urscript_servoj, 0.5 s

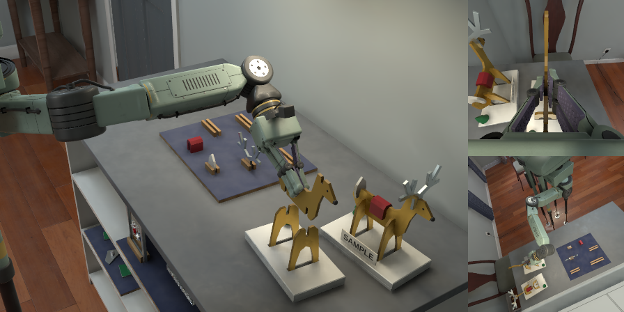R joints 92 111 -96 79 -124 93 94, 519 -654 1017, -27 -77 -57, -94 33 0, 6. Torso joints 614. Base. Camera -220 -1204 1677, 60 59 -55, 70 -71 1
servoj([1.6124, 1.9293, -1.6749, 1.3750, -2.1562, 1.6199, 1.6374])
rq_move(243)
set_torso([0.614])
set_base([0.000, 0.000, 0.0000])

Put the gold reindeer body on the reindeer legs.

servoj([1.6100, 1.9008, -1.7464, 1.4476, -2.2587, 1.6150, 1.7358])
rq_move(255)
